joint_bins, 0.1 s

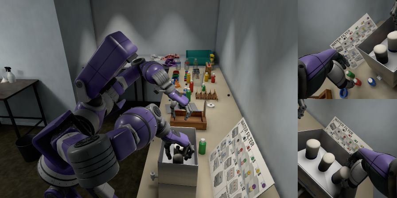R joints 149 46 -110 132 74 -69 79, 439 -91 263, 0 -1 -100, 98 20 0, 45, tips 15 16 124, 25 76 125, 6 77 125, -11 43 56. L joints 148 69 -107 133 77 -71 57, 438 200 273, 0 1 -100, -99 17 0, 45, tips 15 -16 124, 24 -77 125, 6 -77 126, -10 -40 66. Torso joints 437. Base. Camera 460 -735 818, -17 89 -43, 98 17 -4

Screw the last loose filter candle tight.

123 137 131 121 147 144 75 123 128 128 128 127 129 128 128 128 128 128 128 129 128 127 128 128 128 128 129 120 128 128 128 128 128 128 128 128 128 128 128 128 128 128 128 128
